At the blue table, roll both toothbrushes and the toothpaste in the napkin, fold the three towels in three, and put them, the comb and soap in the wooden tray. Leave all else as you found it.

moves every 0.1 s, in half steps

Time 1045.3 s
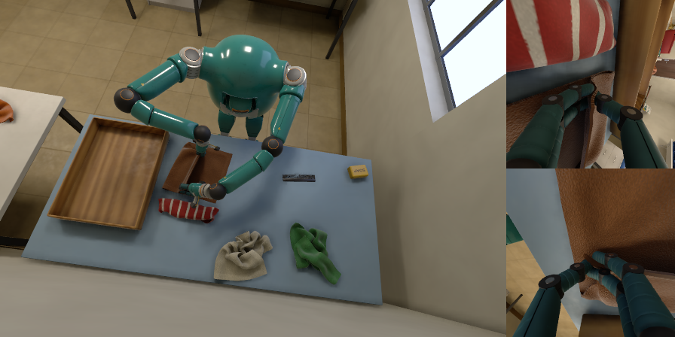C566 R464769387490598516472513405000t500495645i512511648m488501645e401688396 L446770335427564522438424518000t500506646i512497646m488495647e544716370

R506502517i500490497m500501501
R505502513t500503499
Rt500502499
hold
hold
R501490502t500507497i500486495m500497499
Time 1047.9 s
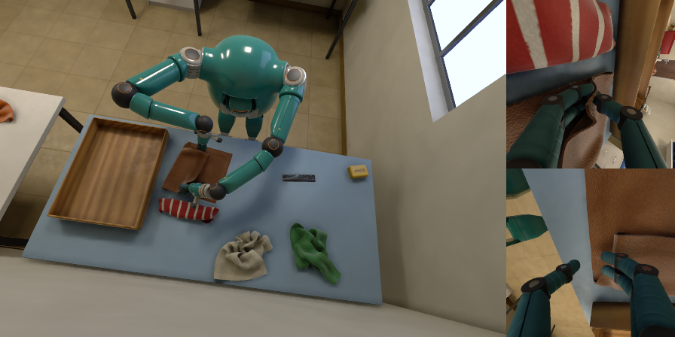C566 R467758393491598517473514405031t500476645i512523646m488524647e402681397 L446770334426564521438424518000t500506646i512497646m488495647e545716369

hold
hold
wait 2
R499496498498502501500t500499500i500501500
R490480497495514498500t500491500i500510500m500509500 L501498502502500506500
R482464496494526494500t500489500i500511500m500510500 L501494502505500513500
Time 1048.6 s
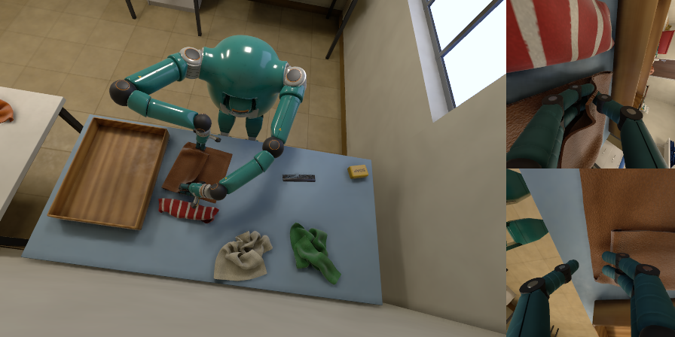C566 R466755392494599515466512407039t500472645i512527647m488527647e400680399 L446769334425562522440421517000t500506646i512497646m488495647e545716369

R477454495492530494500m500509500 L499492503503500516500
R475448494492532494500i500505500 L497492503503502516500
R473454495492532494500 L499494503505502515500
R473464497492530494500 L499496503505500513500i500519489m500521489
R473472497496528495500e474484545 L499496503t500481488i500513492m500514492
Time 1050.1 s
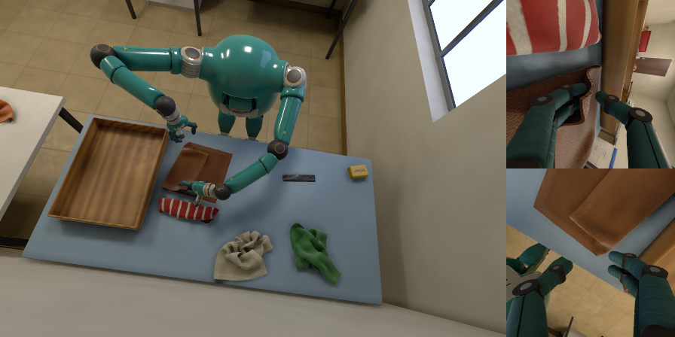C566 R447738390515599505410516461052t500465645i512534647m488534647e379673432 L446767338417550524452414514013t500516645i512485647m488486646e551722369

R483494500503528497500 L505502515
R485496499503528497500 L505502515
R487496500503530497500 L505500515
R487498500503532497500 L504498518
R489498500503534497500 L508500523
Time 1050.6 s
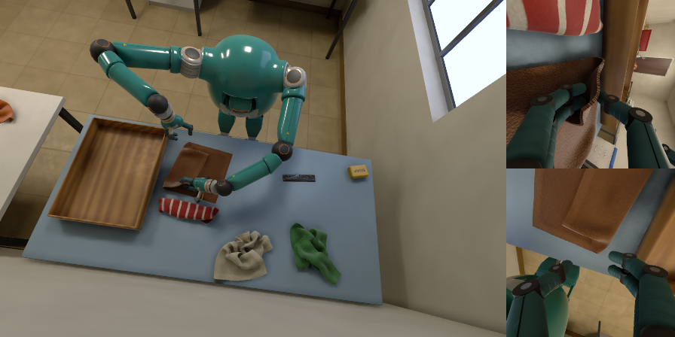C566 R443737390520598503403520489052t500465645i512534647m488534647e377673439 L447767342417550524452414514013t500516645i512485647m488486646e556722368

R491498499506536498500 L511502530
R490498501506538498500 L513502536
R490498501506538498500 L514500540
R491498499506536498500 L515500543
R491498499506536498500 L516502545
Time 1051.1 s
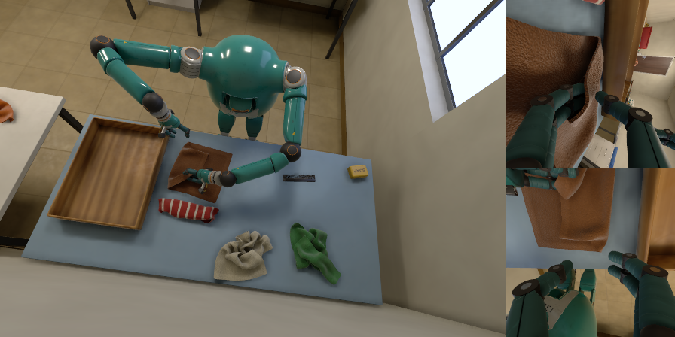C566 R440736390523597500406522525052t500465645i512534647m488534647e376674443 L451767353417550524452414514012t500516645i512485647m488486646e566721367

R491498499506536498500 L517502547
R494498500506536498500 L517500547
R494500500504538499500 L517500547
R494500500504538499500 L516500545
R494498500506536498500 L513502544502500499500
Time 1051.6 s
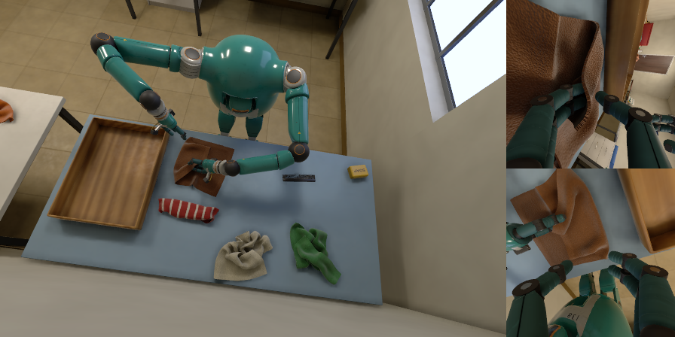C566 R438736390524597496421522557052t500465645i512534647m488534647e375674447 L455767366417550524452413514012t500516645i512485647m488486646e574718366

R494498500506536498500 L512502540m500499500e513478495
R496500499505536496500 L512500534
R496500499505536496500 L511500530
R496498501506534498500 L509500525
R498498501502520499500 L505500513m500499501
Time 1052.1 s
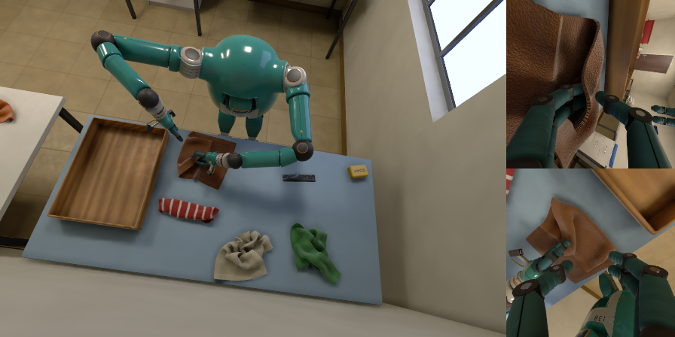C566 R437735390525597493444520581052t500465645i512534647m488534647e375674450 L457767374417550524452413514012t500516645i512486647m488486646e576713365

R500500500500506500500
hold
hold
Lt500495500i500505500m500506500
hold
Li500505500m500506499
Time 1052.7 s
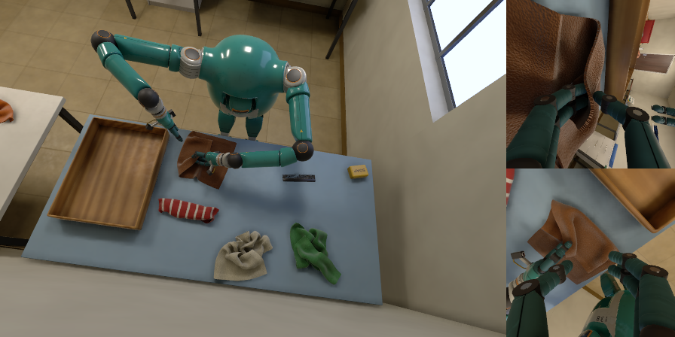C566 R437735390525597493445520581052t500465645i512534647m488534647e375674451 L457767374417550524452413514005t500512645i512489647m488490647e576713365

Lt500495500i500505500m500507499
Lt500495500i500505500
Lt500495500i500506500m500505500
Lt500494499i500507499m500506499
Lt500499499i500508499m500507499
Lt500492497i500507497m500507497
Lt500481491i500515493m500514493
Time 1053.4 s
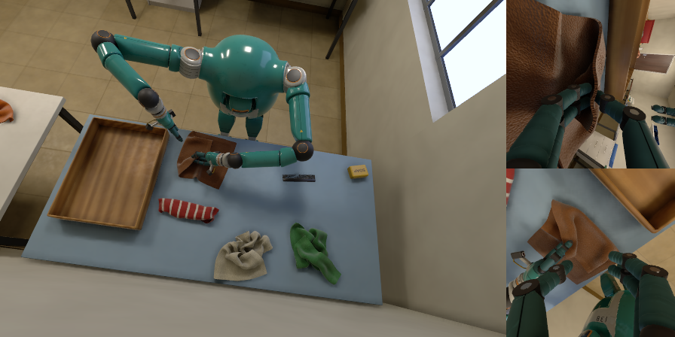C566 R437735390525597493445520581052t500465645i512534647m488534647e375674451 L457767374417550524452413514000t500510647i512494648m488495648e576713365

Lt500472484i500521488m500520488
Lt500470483i500523487m500522488
Lt500471483
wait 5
R494496496504508492500t500508500i500492500m500491500 L501486497506492498500
R486492490507516485500t500503500i500498500m500497500 L504470494511484496500
R481488488508518480500t500510498i500493498m500492498 L504456492513480495500
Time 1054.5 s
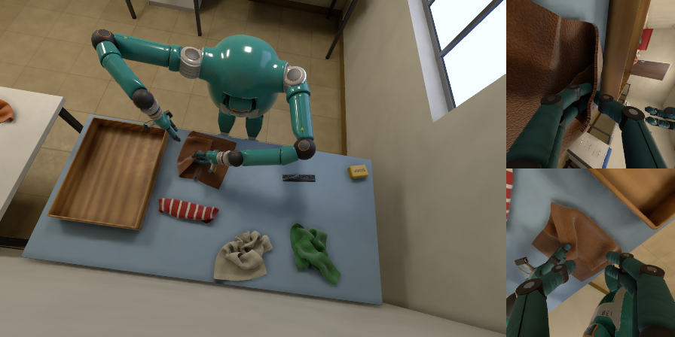C566 R435734388531595494453521586043t500469645i512530647m488529647e375674452 L458762373416550520450414505000t500509646i512494648m488496647e576707364

R479486488506518481500t500505500i500495500m500494500 L503454490514480493500
R479486488507518483500m500495500 L505450490514482493500
R481486488509516482500t500502501i500497501 L507448489513482495500
R485486486508516480500t500503500i500498500m500497500 L507446491513482495500
R485486486508516480500t500512497i500491498m500491498 L506444492515482495500
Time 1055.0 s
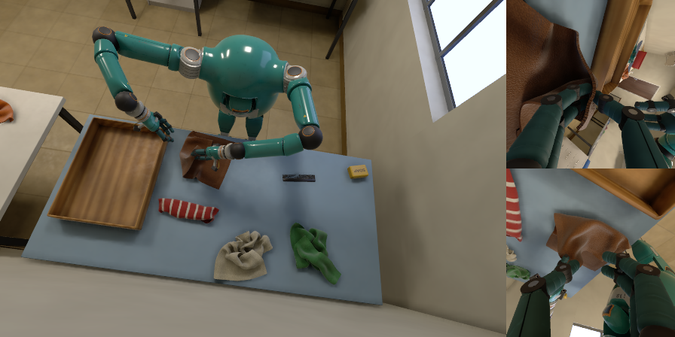C566 R431730385547588494471521593031t500476645i512525646m488523647e374674456 L459748370416552512446417484000t500508646i512494648m488496647e575684365

R486484486508516480500t500503499i500497499m500497499 L507444491519482493500
R490484484507512478500t500498501i500500501m500502501 L511444490523484494500
R491486486507510478500i500503501m500505501 L515442488523484494500
R491486486507512478500i500502501m500503501 L518440490523484494500
R491484486507512478500 L518438490525484493500
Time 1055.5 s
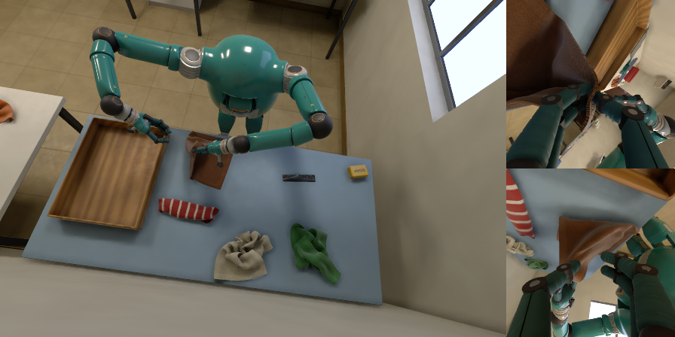C566 R428725381563577494487518597029t500476646i512523647m488523647e374675457 L463732367417555510447427458000t500508646i512494648m488496647e579670369

R491484486507510478500 L519438489525484493500
R492484484507510478500 L523434488524484496500
R495484485507512478500 L525434487524484496500
R495484487507512478500 L525434487525484493500
R493484486507510478500 L523432488525484493500
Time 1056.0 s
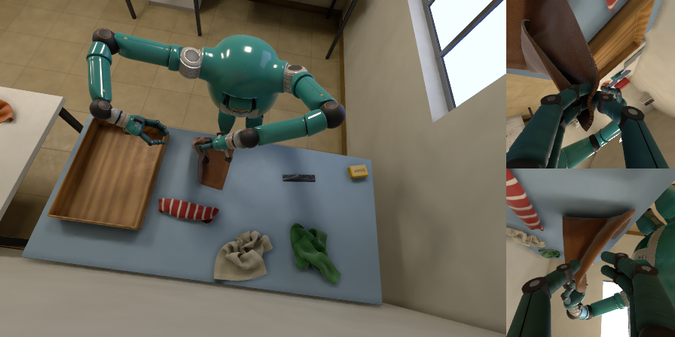C566 R427720377577563492501512599030t500476646i512523647m488523647e374676455 L470713364418557510452442434000t500508646i512494648m488496647e587660374

R495486485509510478500 L523432488524484496500
R497486484507510478500 L525432487524484496500
R497486484503508478500 L525428487523484494500
R498486484503504478500 L525424487521484495500
R500486483501502478500 L524420485521484495500e513462530
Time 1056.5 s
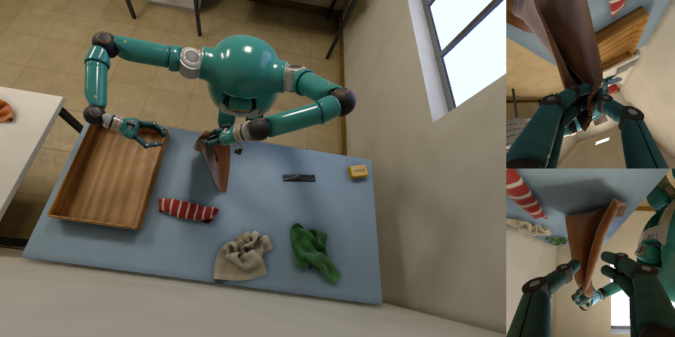C566 R426716372588546490509506599030t500476646i512523647m488523647e374677452 L477693360419558510462461416000t500508646i512494648m488496647e593651382

R504484482501500478500 L526418482521486495500e509462531
R506484481502500480500e503498480 L528414482520486495500e508468529
R507486483502502480500 L528414482521484495500
R507482483499502479500 L528414484521484495500
R507488483501502478500 L527418486520486495500
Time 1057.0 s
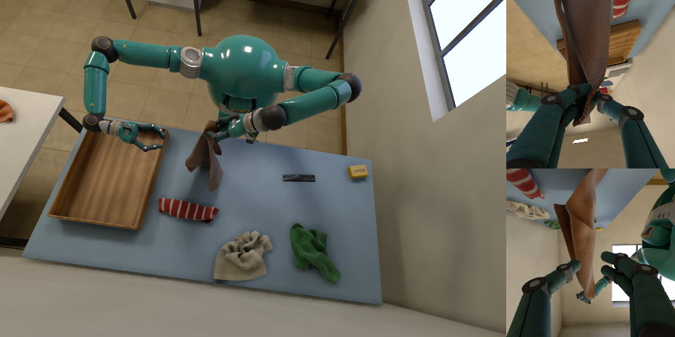C566 R428711367595528489510503599030t500476646i512523647m488523647e375677447 L485670356420560510474481405000t500507646i512494648m488496647e594642389

R507488483501502478500 L523426486520486495500e496488508
R507488485502502480500 L521432486521484495500e494496500
R506492487502502480500 L519444487521484495500e493498498
R503494490500502481500 L514456491520486495500
R501496496500500487500 L507474495511492496500
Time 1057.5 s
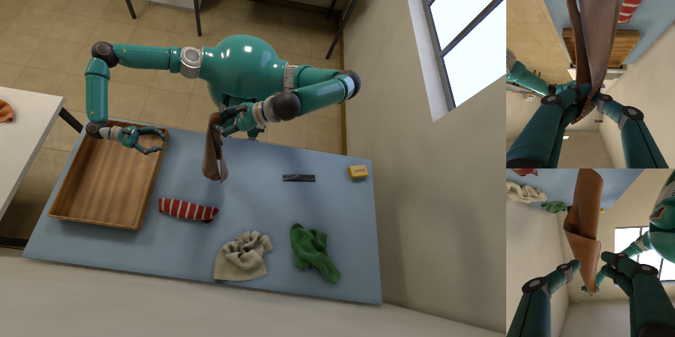C566 R430708364599510488512500599030t500476646i512523647m488523647e375679442 L490654352422561510487500401000t500507646i512494648m488496647e593640390

L502494499
hold
hold
hold
hold
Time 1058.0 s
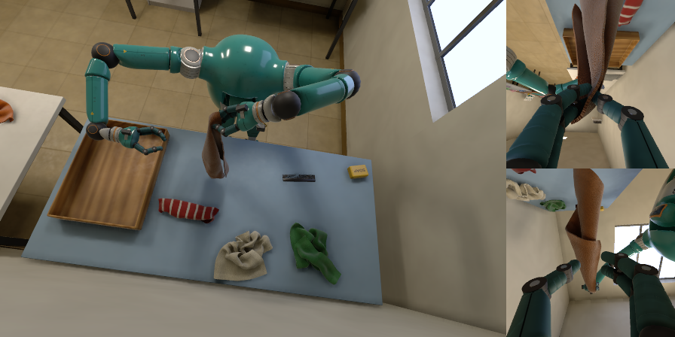C566 R430708364599509488512500599030t500476646i512523647m488523647e375679441 L490654352422562510487500401000t500507646i512494648m488496647e592640391

hold
hold
hold
hold
hold
